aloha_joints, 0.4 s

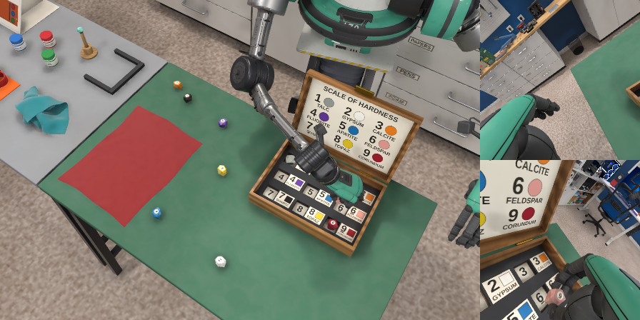R joints 47 4 -47 76 63 -81 -54, 453 98 79, 1 0 -100, -19 98 0, 17, tips 15 30 124, 24 63 125, 6 62 126, -10 43 56, -22 42 51. L joints 25 51 1 111 55 -86 7, 503 347 233, 1 0 -100, -98 18 -1, 96, tips 15 12 123, 21 -106 124, 4 -106 125, -13 -107 122, -28 -104 102. Torso joints 284. Base. Camera 1065 26 1122, -51 -18 -84, -33 95 0
[0.430, 0.892, 0.015, 1.941, 0.954, -1.493, 0.126, 1.00, 0.015, 0.012, 0.123, 0.021, -0.106, 0.124, 0.004, -0.106, 0.125, -0.013, -0.107, 0.122, -0.028, -0.104, 0.102, 0.827, 0.075, -0.825, 1.331, 1.101, -1.421, -0.948, 0.18, 0.015, 0.030, 0.124, 0.024, 0.063, 0.125, 0.006, 0.062, 0.126, -0.010, 0.043, 0.056, -0.022, 0.042, 0.051, 0.284, 0.000, 0.000, 0.000]

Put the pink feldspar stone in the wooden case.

[0.429, 0.892, 0.016, 1.940, 0.955, -1.493, 0.125, 1.00, 0.015, 0.012, 0.123, 0.021, -0.106, 0.124, 0.004, -0.106, 0.125, -0.013, -0.107, 0.122, -0.028, -0.104, 0.102, 0.827, 0.053, -0.838, 1.299, 1.105, -1.410, -0.980, 0.02, 0.016, 0.045, 0.120, 0.022, 0.056, 0.123, 0.006, 0.054, 0.122, -0.010, 0.043, 0.056, -0.021, 0.041, 0.052, 0.284, 0.000, 0.000, 0.001]
